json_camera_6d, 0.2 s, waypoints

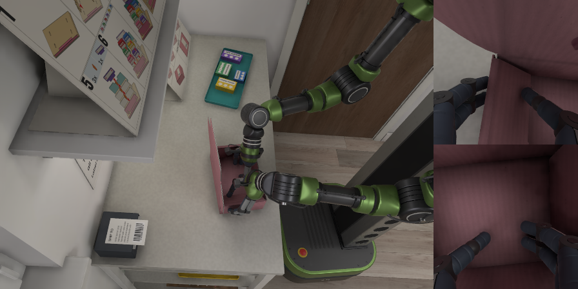R 85 88 1154, -21 54 82, -14 -84 52, 39, tips 0 -29 145, 12 28 146, -12 27 146. L 51 191 1049, -57 57 59, -20 -79 58, 40, tips 0 29 146, 12 -27 147, -12 -28 146. Base. Camera 1823, 7 -55 -83
{"right": {"position": [0.085, 0.088, 1.154], "rotation": [-0.968, 0.008, -0.252, -0.143, -0.842, 0.520], "gripper": 0.039, "thumb": [0.000, -0.029, 0.145], "index": [0.012, 0.028, 0.146], "middle": [-0.012, 0.027, 0.146]}, "left": {"position": [0.051, 0.191, 1.049], "rotation": [-0.797, -0.215, -0.565, -0.195, -0.793, 0.578], "gripper": 0.040, "thumb": [0.000, 0.029, 0.146], "index": [0.012, -0.027, 0.147], "middle": [-0.012, -0.028, 0.146]}, "base": [0.000, 0.000, 0.000]}

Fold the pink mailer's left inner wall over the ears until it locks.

{"right": {"position": [0.085, 0.095, 1.166], "rotation": [-0.967, 0.010, -0.254, -0.145, -0.842, 0.520], "gripper": 0.039, "thumb": [0.000, -0.030, 0.146], "index": [0.012, 0.027, 0.146], "middle": [-0.012, 0.025, 0.148]}, "left": {"position": [0.049, 0.199, 1.059], "rotation": [-0.742, -0.264, -0.616, -0.196, -0.793, 0.576], "gripper": 0.036, "thumb": [0.000, 0.031, 0.146], "index": [0.012, -0.025, 0.147], "middle": [-0.012, -0.023, 0.146]}, "base": [0.000, 0.000, 0.000]}
